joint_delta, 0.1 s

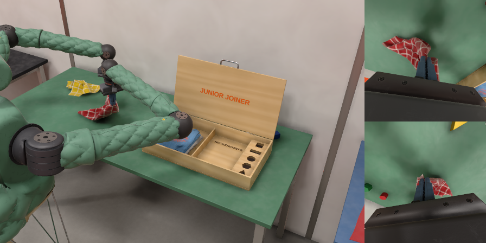R joints 81 31 -76 112 84 -95 15, 696 6 162, 5 9 -99, -90 43 0, 2. L joints 108 34 -112 96 109 -79 -106, 801 117 162, -10 -2 -99, 30 -95 -1, 2. Torso joints 601. Base. Camera -533 -1178 1172, 70 43 -56, 52 -85 0

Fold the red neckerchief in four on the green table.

R517503511485523484455502 L522516496505510497567502 B500500500
